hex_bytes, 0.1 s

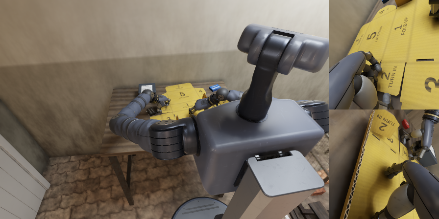R 187 858 846, 0 98 22, -100 -1 8, 91, tips 10 -5 124, 19 102 124, 5 98 125, -10 41 64, -22 40 58. L -38 868 918, 4 100 6, -65 7 -76, 31, tips 14 -15 108, 16 -77 107, 6 -44 74, -10 -40 66, -21 -39 60. Base. Camera 873, -3 69 73, 100 4 0

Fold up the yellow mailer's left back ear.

7FF8098008008008001668008008008008008008008008008008008008008008008167DF7A58427FD82CBB080E7F47F9800800800800800800800800800800800800800800800
